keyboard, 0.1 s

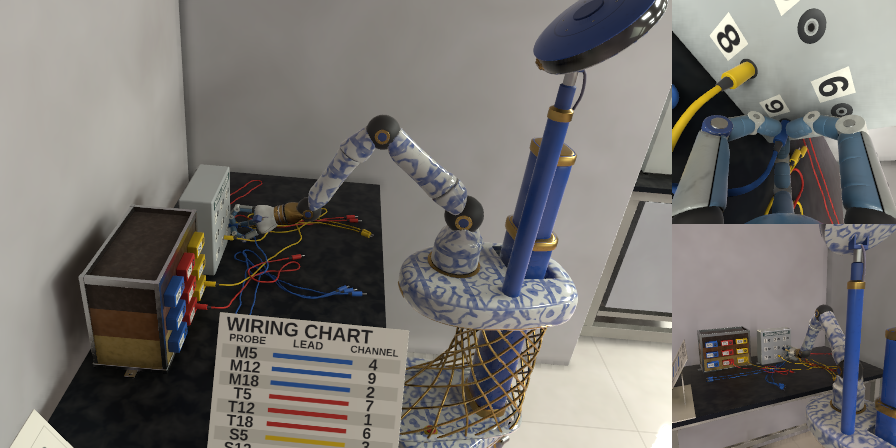R -253 941 1561, -94 33 4, -13 -48 87, 9, tips 0 -12 131, 10 6 128, -12 4 131. Base. Camera 990, 4 50 86, 100 -7 0

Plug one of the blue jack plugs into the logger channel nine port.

> d4 z13 thumb 0 -5 2 index 5 3 2 middle -6 3 3
